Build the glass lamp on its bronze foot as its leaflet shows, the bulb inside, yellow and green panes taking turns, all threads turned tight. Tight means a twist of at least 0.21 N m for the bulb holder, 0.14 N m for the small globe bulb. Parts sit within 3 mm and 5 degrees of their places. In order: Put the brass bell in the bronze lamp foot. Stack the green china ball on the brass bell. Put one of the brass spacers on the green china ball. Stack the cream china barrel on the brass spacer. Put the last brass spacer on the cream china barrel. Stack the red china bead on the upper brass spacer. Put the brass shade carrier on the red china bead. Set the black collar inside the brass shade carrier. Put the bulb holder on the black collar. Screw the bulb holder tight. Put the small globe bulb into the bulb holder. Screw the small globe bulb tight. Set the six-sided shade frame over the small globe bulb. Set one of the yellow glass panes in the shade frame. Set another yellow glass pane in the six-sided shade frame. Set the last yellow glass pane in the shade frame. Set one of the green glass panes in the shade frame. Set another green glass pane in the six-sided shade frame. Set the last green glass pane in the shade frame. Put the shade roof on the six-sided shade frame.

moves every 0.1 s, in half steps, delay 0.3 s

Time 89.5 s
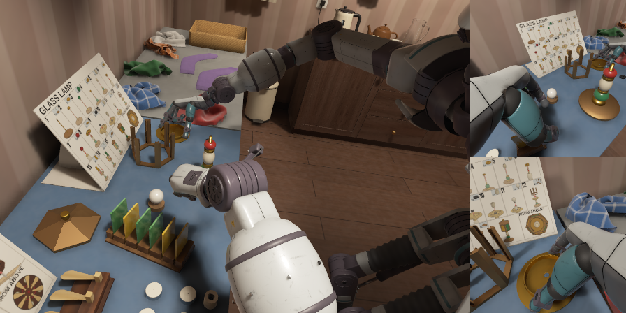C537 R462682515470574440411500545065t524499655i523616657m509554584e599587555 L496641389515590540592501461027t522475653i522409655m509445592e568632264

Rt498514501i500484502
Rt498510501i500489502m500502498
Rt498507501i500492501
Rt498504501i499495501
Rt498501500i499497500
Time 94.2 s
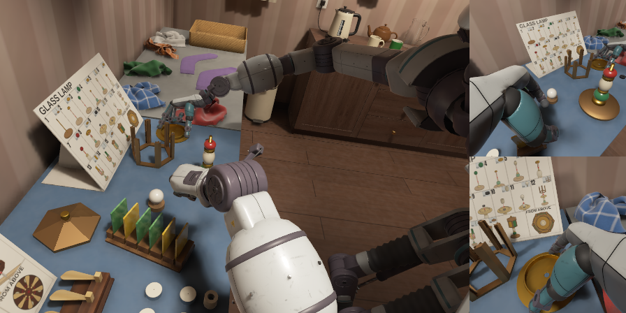C537 R461682515478574437406500533068t525497655i523618656m509554580e603600554 L496641389515590540592501461027t522475653i522409655m509445592e568632264

Rt498500499e512536492
Rt497500499e512536490
Re512538490
Re511538488
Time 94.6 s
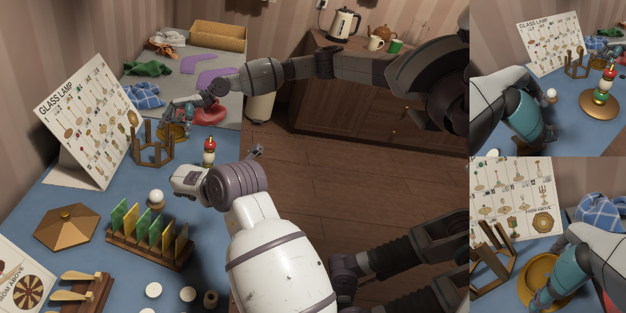C537 R461682515478574437406500533068t524497655i523618656m509554580e606607553 L495641389515590540592501461027t522475653i522409655m509445592e568632264

Ri499499500e511542486
Re510542485
Re509544483
Re509546481
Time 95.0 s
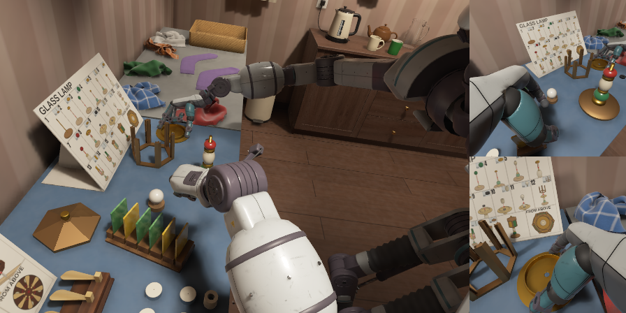C537 R461682515478574437406500533069t524497654i523618656m509554580e608614551 L496641389515590540592501461027t522475653i522409655m509445592e568632264

Re508538483
R502500499
R502498499499506498500i499498500
R504500499499520498500t498500501
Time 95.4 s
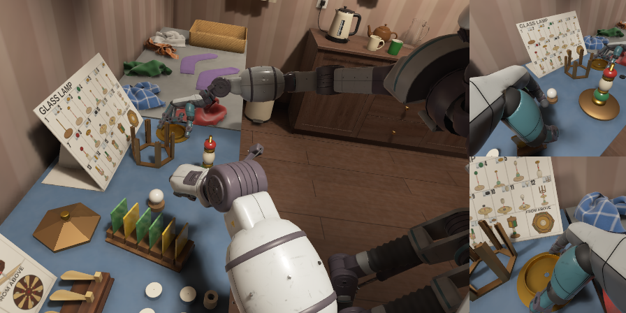C537 R461682515478574437406500533069t523497654i523618656m509554580e610622548 L496641389515590540592501461027t522475653i522409655m509445592e568632264

R505502496500528500500
R505502496500526500500t500501501
R503504497500518500500i499498501
R499508498t501501500
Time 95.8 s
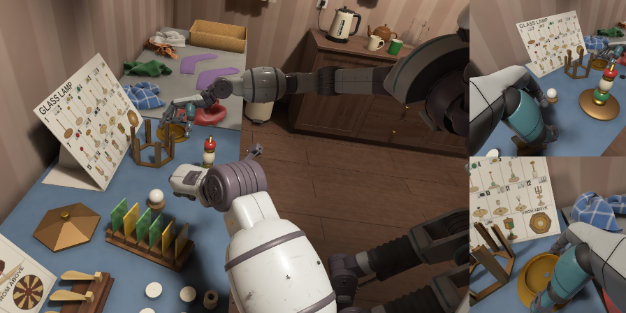C537 R462681515473574439409501541069t522497655i523618656m509554580e612623548 L495641389515590540592501461027t522475653i522409655m509445592e568632264

R499510498
hold
hold
hold
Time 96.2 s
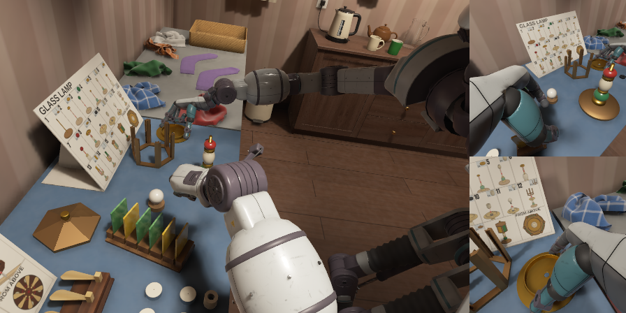C537 R462681515467574442414501550069t523497655i523617656m509554580e615623549 L496641389515590540592501461027t522475653i522409655m509445592e568632264

Rt498498499i499506498m500500513
Rt498500499
hold
Rt498502499
Rt498503499
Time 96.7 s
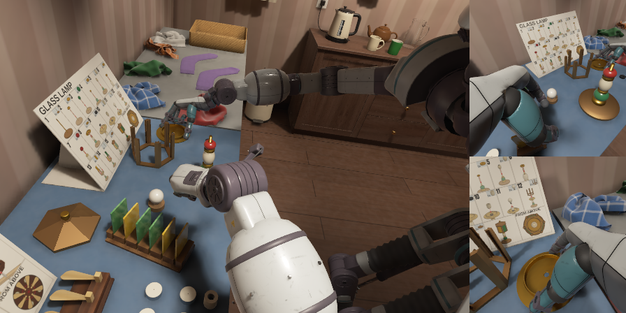C537 R462681515466574442414500550069t523497654i523619656m509553588e615623549 L496641389515590540592501461027t522475653i522409655m509445592e568632264

Rt498504500
Rt498506500
Rt498507500
hold
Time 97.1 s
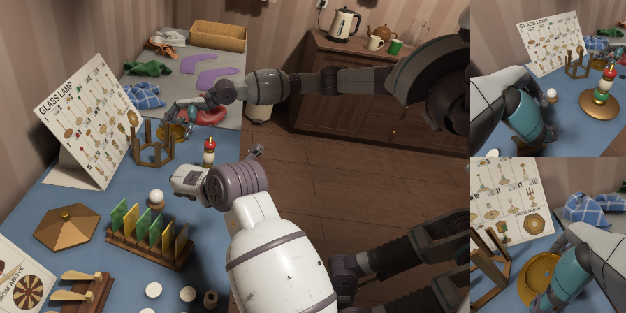C537 R462682515467574442414500550070t523497653i523622655m509554593e615623549 L496641389515590540592501461027t522475653i522409655m509445592e568632264

Rt498511501i499491501m500500498
R496506501500500500500t499522501i500478503m500499496
Rt499533500i500467503
Rm500500496
Rt499535499i500469501m500500496
Rm500500496
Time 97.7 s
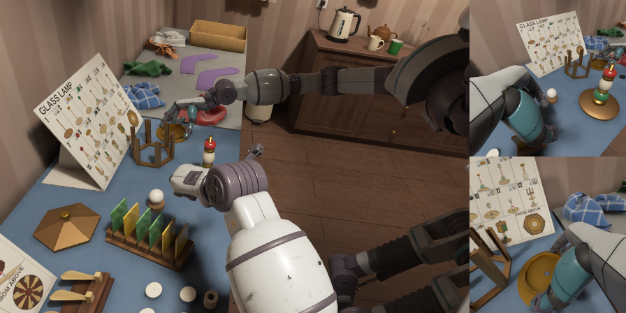C537 R462682515467574442414500550067t524499653i523620655m509554591e615623549 L496641389515590540592501461027t522475653i522409655m509445592e568632264

Ri501470501m500500496
hold
Rm500500496
R498498501
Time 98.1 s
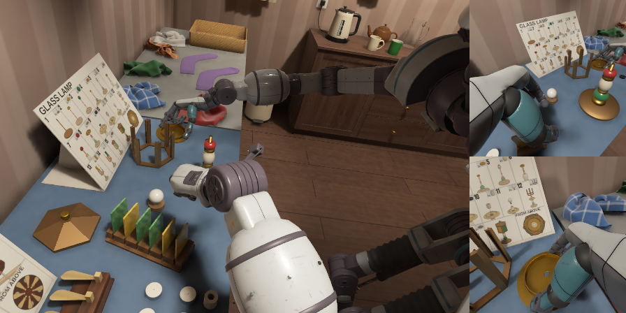C537 R462682515466574442414500550067t523499653i523619656m509554586e615623549 L496641389515590540592501461027t522475653i522409655m509445592e568632264

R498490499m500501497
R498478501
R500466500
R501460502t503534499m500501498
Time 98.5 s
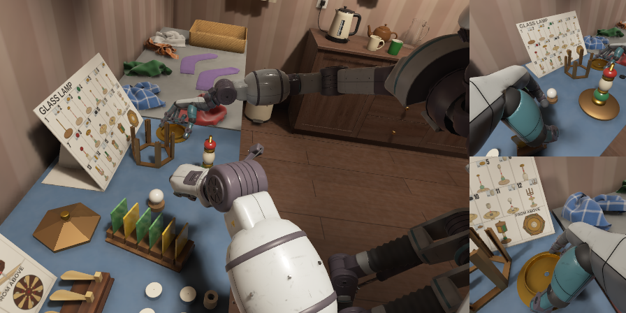C537 R462682515467574442414501551067t523500653i523619655m509554581e615623549 L496641389515590540592501461027t522475653i522409655m509445592e568632264

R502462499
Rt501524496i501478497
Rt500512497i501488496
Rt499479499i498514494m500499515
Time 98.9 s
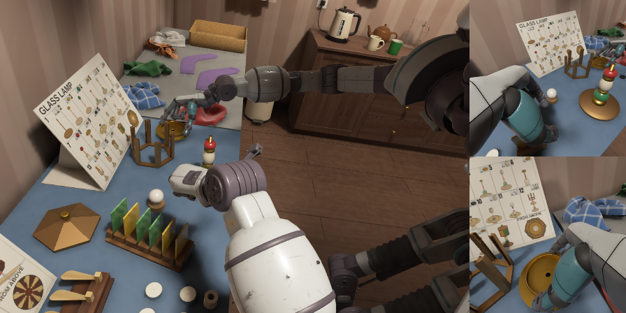C537 R462676515466574442414500551044t521516654i523604657m509555579e615621550 L495641389515590540592501461027t522475653i522409655m509445592e568632264

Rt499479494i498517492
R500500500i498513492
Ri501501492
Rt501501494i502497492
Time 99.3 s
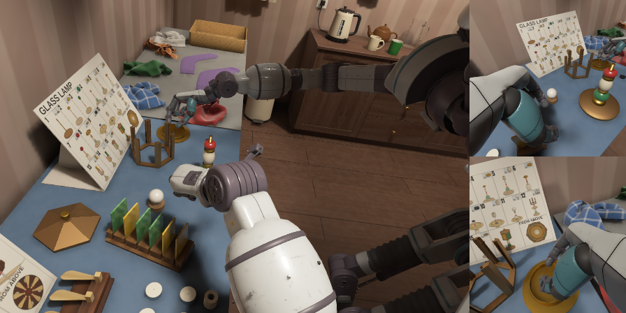C537 R462674515467574442414501550016t523534651i524586653m509555582e616620551 L495641389515590540592501461027t522475653i522409655m509445592e568632264

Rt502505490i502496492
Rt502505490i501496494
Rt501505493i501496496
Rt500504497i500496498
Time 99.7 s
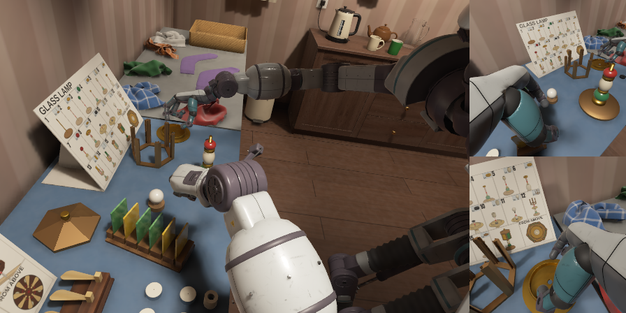C537 R462674515467574442414501550037t522518644i523596642m509555593e615620551 L495641389515590540592501461027t522475653i522409655m509445592e568632264

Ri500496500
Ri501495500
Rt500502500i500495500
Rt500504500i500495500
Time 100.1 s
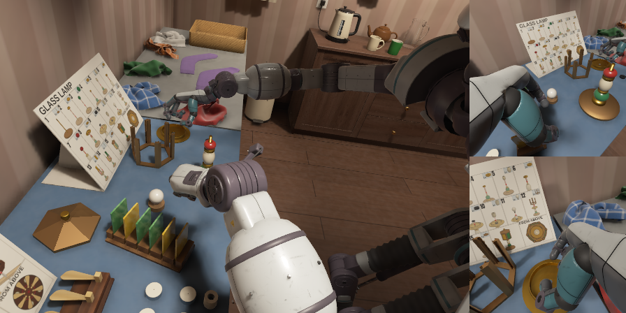C537 R462674515467574442414501550027t524525634i525590635m509555593e615620551 L495641389515590540592501461027t522475653i522409655m509445592e568632264

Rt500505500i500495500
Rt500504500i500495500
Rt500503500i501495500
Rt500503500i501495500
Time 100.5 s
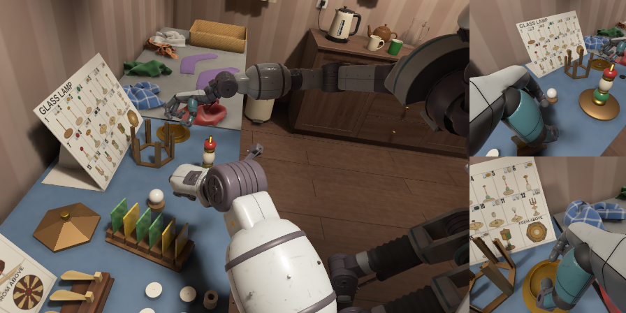C537 R462674515467574442414501550021t524528633i525584635m509555593e615620551 L495641389515590540592501461027t522475653i522409655m509445592e568632264

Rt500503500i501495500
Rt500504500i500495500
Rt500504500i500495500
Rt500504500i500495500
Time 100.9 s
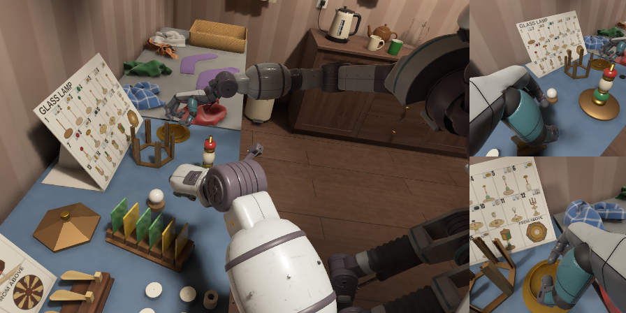C537 R462674515467574442414501550013t524533633i526578635m509555593e615620551 L495641389515590540592501461027t522475653i522409655m509445592e568632264

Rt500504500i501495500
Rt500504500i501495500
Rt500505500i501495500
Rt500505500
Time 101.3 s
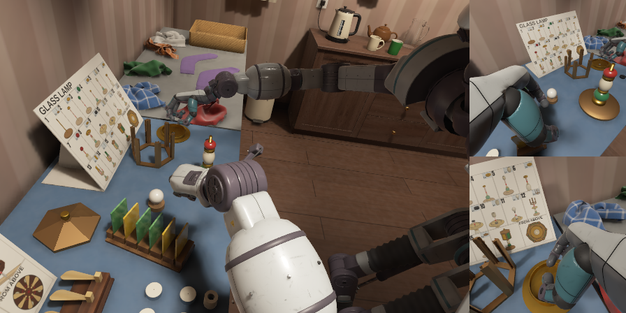C537 R462674515467574442414501550005t524537634i527572635m509555593e615620551 L495641389515590540592501461027t522475653i522409655m509445592e568632264

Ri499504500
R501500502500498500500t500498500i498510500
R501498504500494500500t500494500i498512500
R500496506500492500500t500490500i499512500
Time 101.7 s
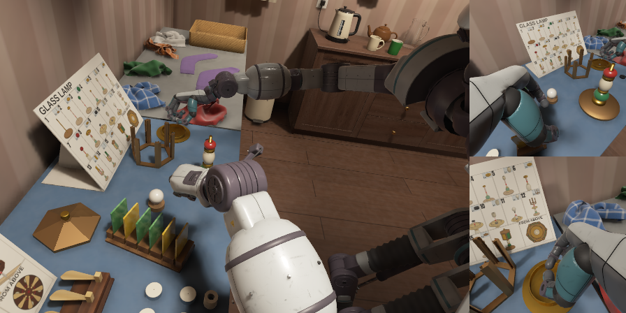C537 R462674515467574442414501550000t524543634i528566635m509555593e615620551 L495641389515590540592501461027t522475653i522409655m509445592e568632264

R500494506500490500500t500489500i499511500
R500496508500490500500t500489500i499511500
R500496508500490500500t500489500i498510500
R500498508500490500500t499489506i498510506
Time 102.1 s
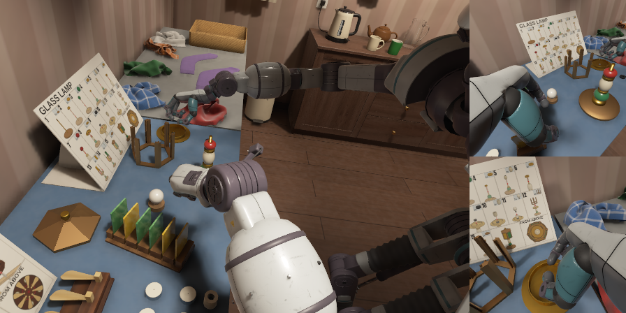C537 R462674516469574441412501548008t524538634i526578635m509555593e615619551 L495641389515590540592501461027t522475653i522409655m509445592e568632264

R500496506500490500500t496489512i497510511
R500496508500490500500t497490515i497510515
R500494506500490500500t499492512i498509512
R502496506500490500500t502492507i500505506
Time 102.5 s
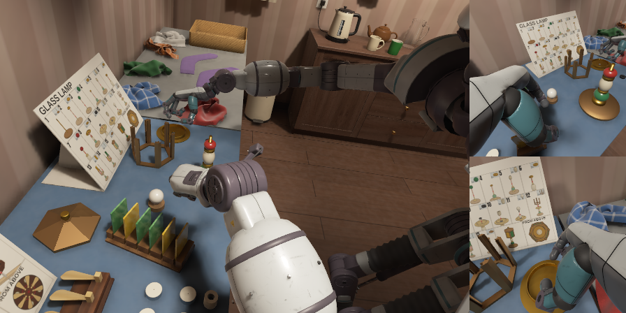C537 R462673517473574439409501541029t524524635i524592637m509555593e614618551 L495641389515591540592501461027t522475653i522409655m509445592e568632264

R502498506500490500500t502489504i500509503
R500498506500490500500t502489501i500511501
R500496508500492500500t502488500i500512500
R500496508500492500500t498488500i500511500
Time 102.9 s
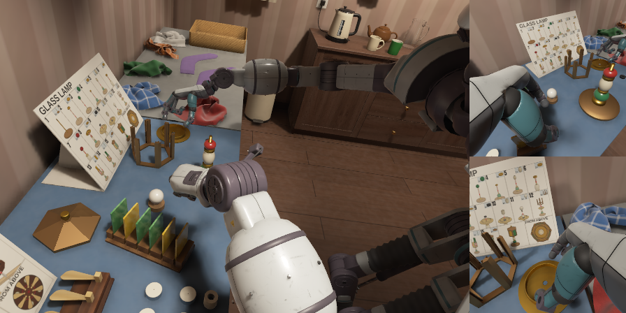C537 R463672518477575437406501535048t522511652i521605654m509555593e613619551 L495641389515591540592501461027t522475653i522409655m509445592e568632264

R502496506500490500500
Re493498498
hold
hold
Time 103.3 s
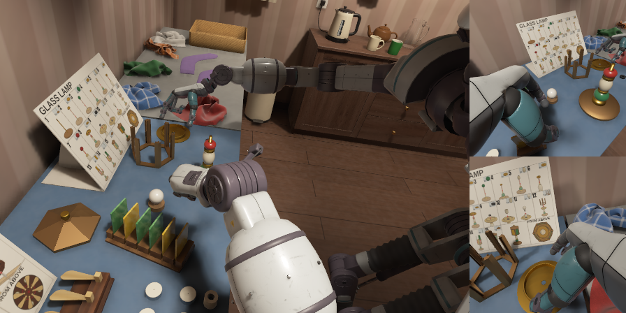C537 R463672520481575436404501529072t523496654i521621655m509555593e612620550 L495641389515590540592501461027t522475653i522409655m509445592e568632264

hold
hold
R497516490
R494532481
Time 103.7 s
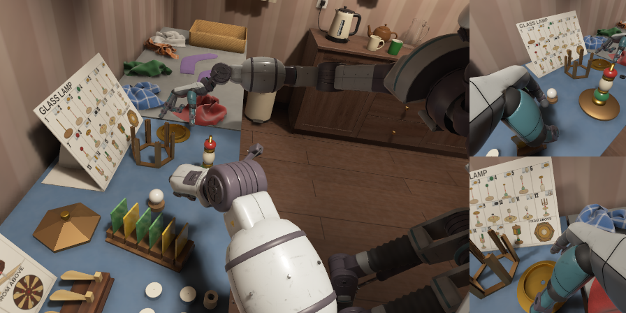C537 R463671520483574435403501526076t521492654i521622655m509555593e611620550 L495641389515590540592501461027t522475653i522409655m509445592e568631264

R493542475
R492540481
R497536488
R498532494
R500516500
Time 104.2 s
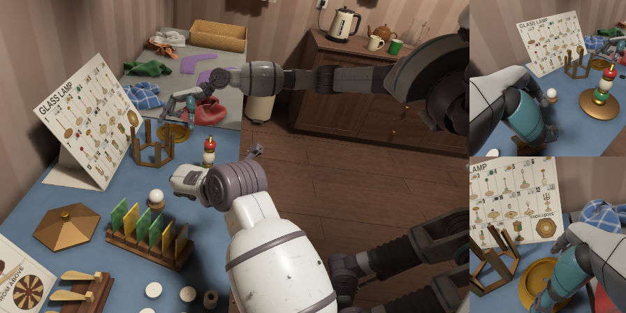C537 R462676517483574435403501526076t521492654i521622655m509555593e610623548 L495641389515591540592501461027t522475653i522409655m509445592e568632264

Ri500501500
Rt499505501i500496501m500499498
Rt499509502i500491502m500499496
R500506500t499511502i500489502
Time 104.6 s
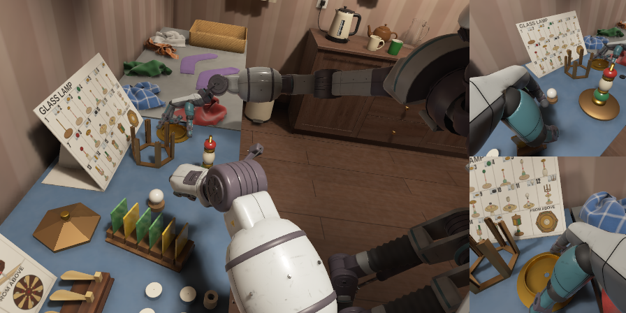C537 R462681516483574435403500526077t522491653i522622655m509555593e609626546 L496641389515591540592501461027t522475653i522409655m509445592e568631264

Rt499518503i500483503m500500496
Rt499526502i500474502m500500496
Rt499525502i501474502m500500496
Rm500500496
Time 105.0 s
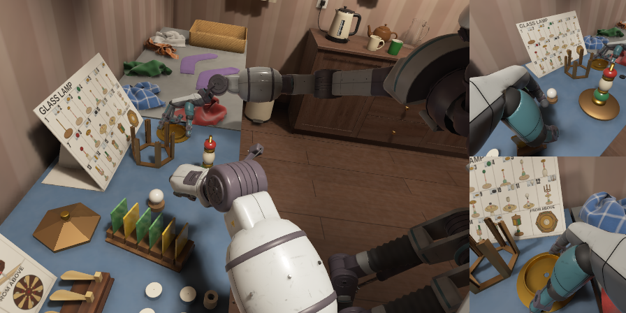C537 R462681516483574435403500526067t523499655i522617656m509554589e609626546 L496641389515590540592501461027t522475653i522409655m509445592e568631264

Rm500500496
Rm500500496
Rm500500496
hold
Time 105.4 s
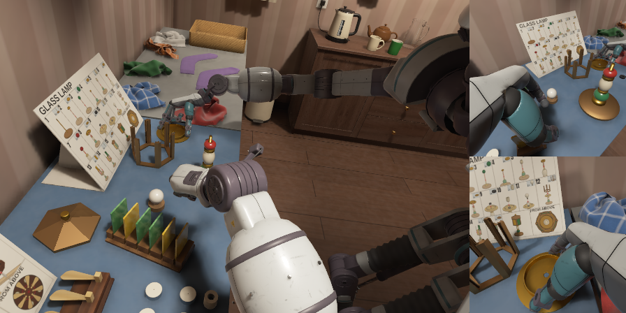C537 R462681516483574435403500526065t524500655i523616657m509554584e609626546 L495641389515590540592501461027t522475653i522409655m509445592e568632264

Rm500501498
hold
hold
R501502498t499512502i500487502
R501498498t500499500i499500500m500499500
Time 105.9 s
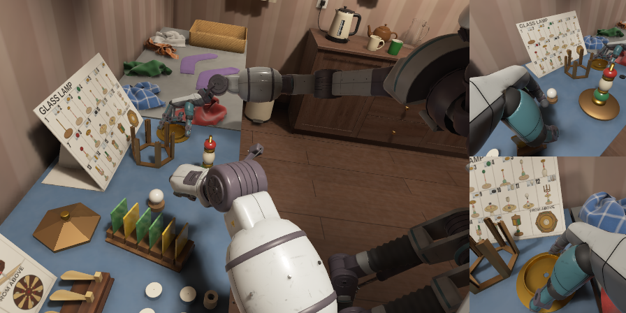C537 R462681516483574435403500526066t524500655i523616657m509555579e609626546 L496641389515590540592501461027t522475653i522409655m509445592e568631264

Rt500499500i500501500
Ri500501500
R500500500
hold
Ri500499500
Rt498494498i499503498m499500514
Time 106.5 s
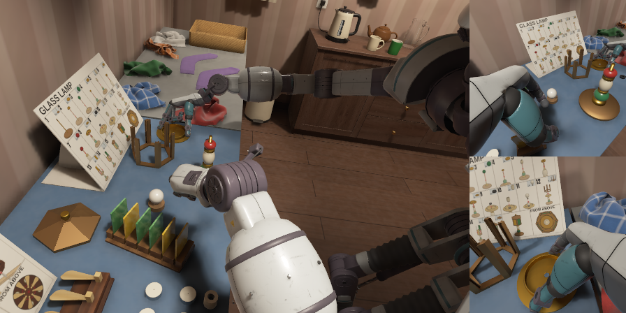C537 R462681516483574435403501526066t524499655i523617656m509554579e609625546 L495641389515590540592501461027t522475653i522409655m509445592e568631264

Rt498496498i499502498
Ri499506498
Rt498501499m500501503
Rt499503501i500494501
Rt500514502i501481502m501500497
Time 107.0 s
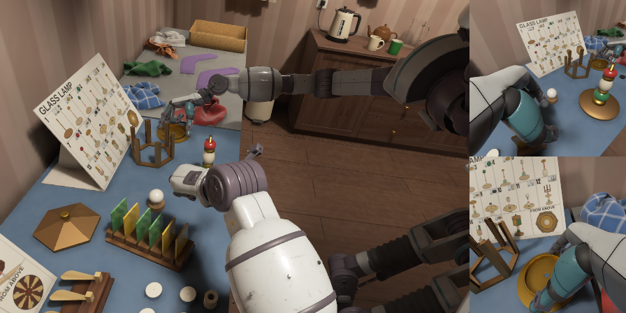C537 R462681516483574435403501526070t523496654i522618655m508553590e609625546 L495641389515590540592501461027t522475653i522409655m509445592e568631264

Rt500524502i501472502m500499496
Rt500524501i501474501m500500496
Rt500523501i501475501m500500496
Ri501476501m500500496
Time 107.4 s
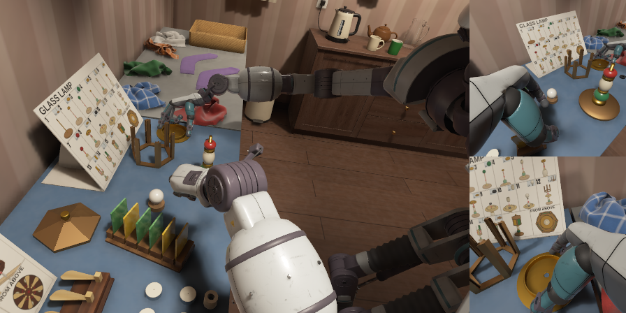C537 R462681516483574435403501526068t522498654i522617655m508554592e609625546 L495641389515590540592501461027t522475653i522409655m509445592e568631264

Rt500522501i501477501m500500496
Rt500521502i501478501m500500496
Rt500519502m500500496
Rt500518502i501480502m500500496
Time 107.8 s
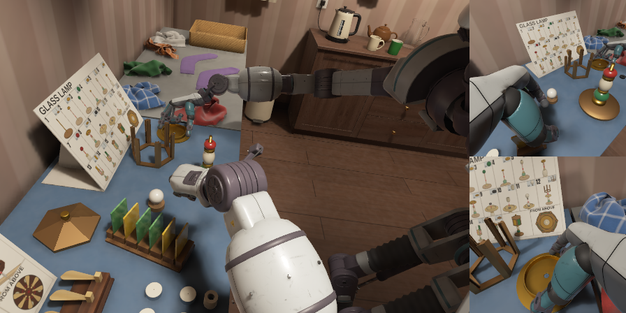C537 R462681516483574435403501526068t522498654i522617655m509554586e609625546 L495641389515590540592501461027t522475653i522409655m509445592e568631264

R500504500m500501497
R500506500t500519501
R499508498t500522502i501478501m500501498
R499510498t499525502i500475501
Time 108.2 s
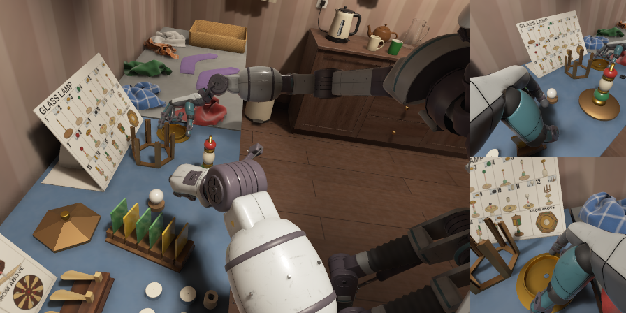C537 R462681516483574435403501526068t522497654i522617655m508554581e609625546 L495641389515590540592501461027t522475653i522409655m509445592e568631264

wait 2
Rt500529501i501471500
Rt499530501
Ri501470500
hold
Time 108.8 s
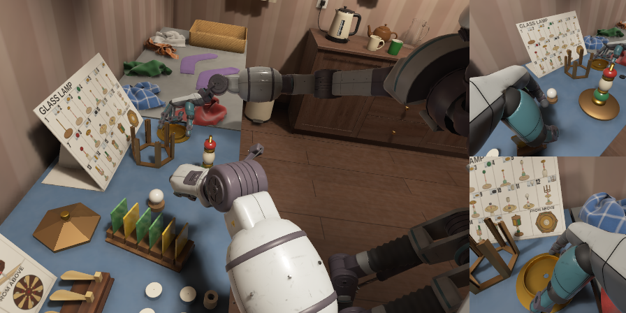C537 R462681516483574435403500526068t523497654i523616656m508555578e609626546 L496641389515590540592501461027t522475653i522409655m509445592e568631264

hold
R501504498
R501498498
R499490498
R499482498
R500474500
R500470500
R501478502t503530501
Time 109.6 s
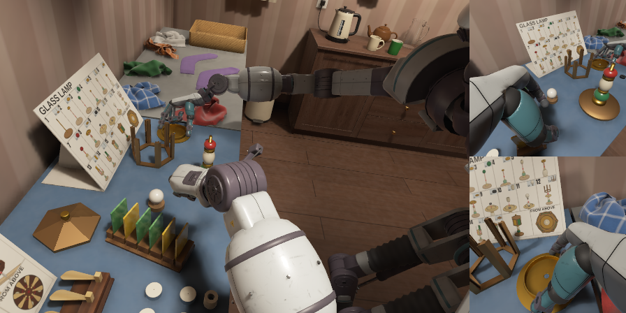C537 R462681515483575435403501526068t520497654i522616655m508555578e609625546 L495641389515591540592501461027t522475653i522409655m509445592e568632264

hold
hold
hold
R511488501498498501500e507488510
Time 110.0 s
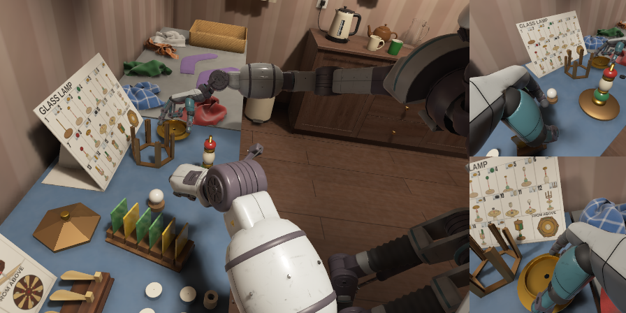C537 R462676516483575436403500526068t520497654i522616655m508555578e609623547 L495641389515590540592501461027t522475653i522409655m509445592e568631264

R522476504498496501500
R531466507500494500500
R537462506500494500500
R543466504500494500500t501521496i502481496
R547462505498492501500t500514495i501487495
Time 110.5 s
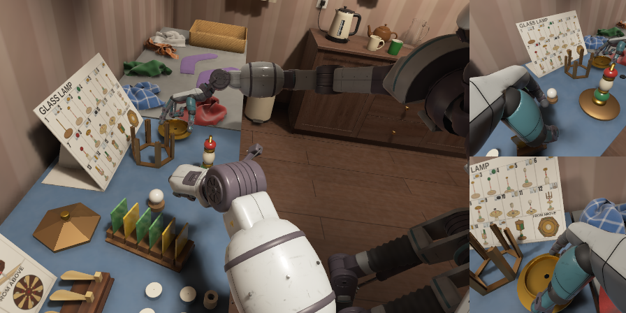C537 R463675516484574435403501525068t520497654i522616655m508555578e611621549 L495641389516590540592501461027t522475653i522409655m509445592e568632264

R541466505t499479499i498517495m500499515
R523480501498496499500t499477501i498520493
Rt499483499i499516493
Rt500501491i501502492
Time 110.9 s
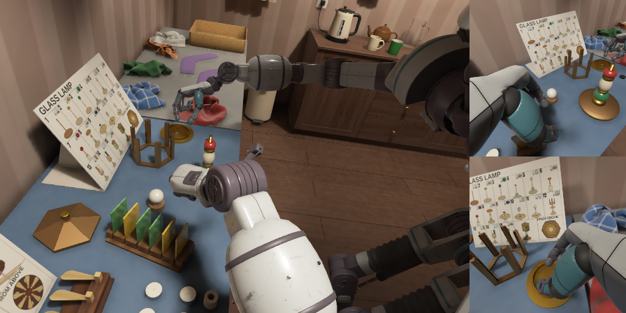C537 R472667517486574434402500521013t523534652i524579653m508555578e618615554 L495641389515590540592501461027t522475653i522409655m509445592e568632264

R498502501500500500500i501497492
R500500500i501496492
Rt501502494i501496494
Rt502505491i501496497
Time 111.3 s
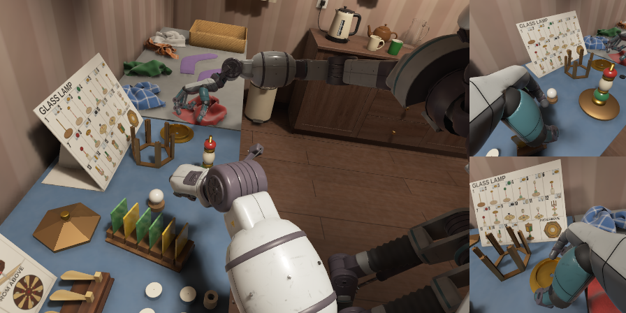C537 R475664517488574433402501519040t522515651i523597644m508554593e620613555 L495641389515590540592501461027t522475653i522409655m509445592e568632264

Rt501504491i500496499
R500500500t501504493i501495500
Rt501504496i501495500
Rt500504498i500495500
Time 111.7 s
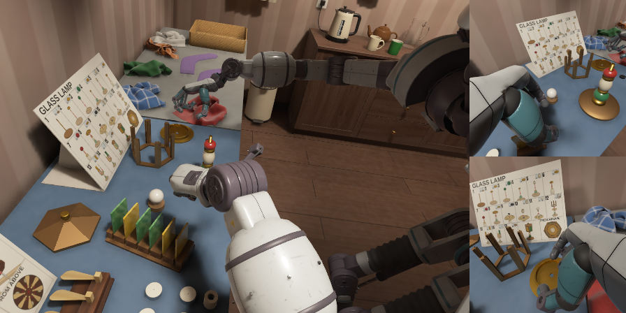C537 R475664517487574434402500519032t523520640i525591635m508554593e620613555 L495641389515591540592501461027t522475653i522409655m509445592e568632264

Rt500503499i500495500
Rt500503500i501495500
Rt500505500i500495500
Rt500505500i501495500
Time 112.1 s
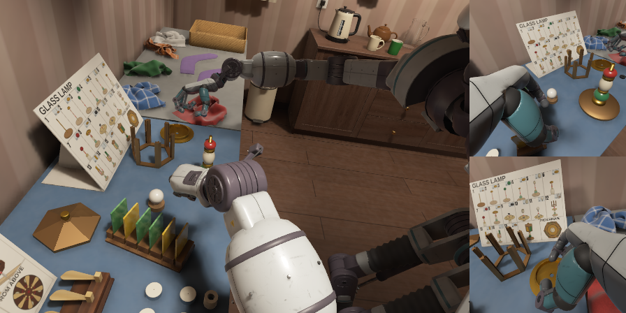C537 R475664517487574434402500519024t524526633i525585635m508554593e620613555 L495641389515590540592501461027t522475653i522409655m509445592e568632264

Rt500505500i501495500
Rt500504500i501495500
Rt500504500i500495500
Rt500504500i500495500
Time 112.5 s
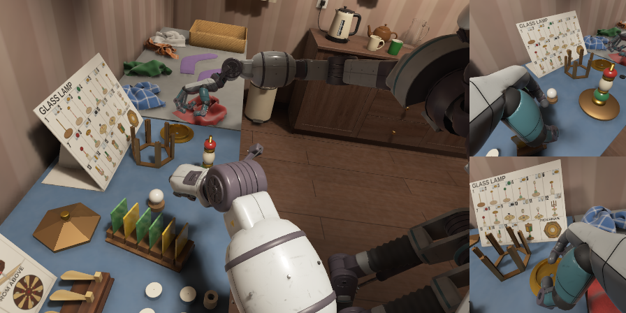C537 R475664517487574434402500519016t524531633i526579635m508554593e620613555 L495641389515590540592501461027t522475653i522409655m509445592e568632264

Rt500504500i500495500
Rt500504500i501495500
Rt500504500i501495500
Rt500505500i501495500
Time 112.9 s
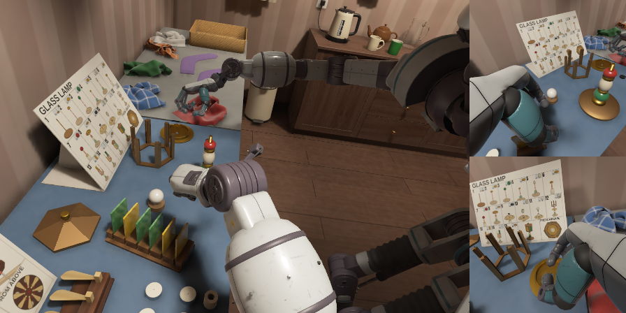C537 R475664517487574434402500519007t524536633i527573635m509554593e620613555 L495641389515590540592501461027t522475653i522409655m509445592e568632264

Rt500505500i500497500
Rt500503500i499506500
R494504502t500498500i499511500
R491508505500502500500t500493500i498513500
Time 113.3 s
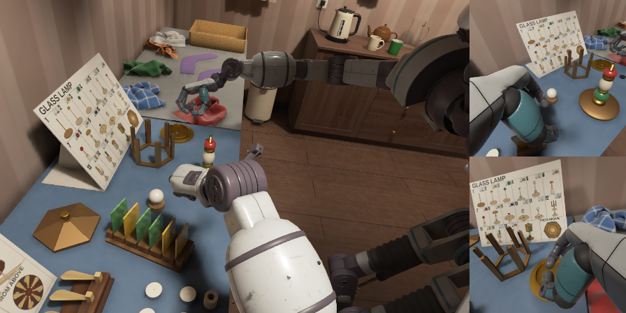C537 R475664517487574434402500519000t524541633i528566636m509554593e620613555 L495641389515590540592501461027t522475653i522409655m509445592e568632264

R487512506500504500500t500490500i498512500
R485512506t500489500i498511500
R485512505500504500500t500489500i499510500
R485510505t500490502i499510501
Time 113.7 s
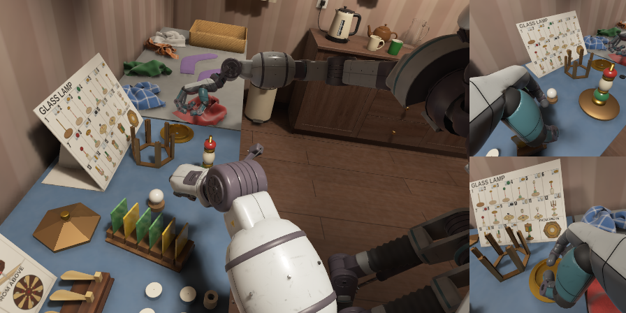C537 R474665517487574434402500519004t524541633i527576635m509554593e620614554 L495641389515591540592501461027t522475653i522409655m509445592e568632264

R487510506502504499500t498489507i498510506
R487512506t496489513i498507510
R487512506502504499500t497491514i497510516
R487512504t500492511i498510512
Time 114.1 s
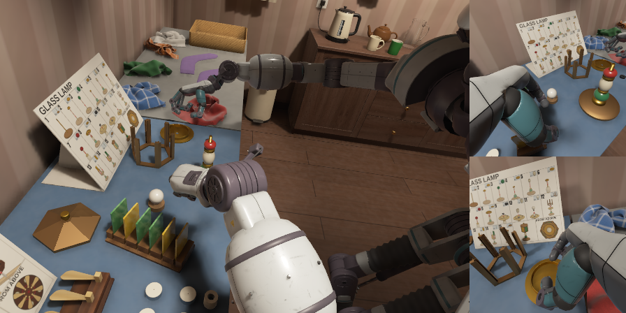C537 R471667518486574434402501522025t524527634i525590636m509554593e618616553 L495641389515591540592501461027t522475653i522409655m509445592e568632264

R485510506500504500500t501489507i500507506
R487510506t503488503i500510501
R491508505t502490501i500512501
Rt502489500i500512501
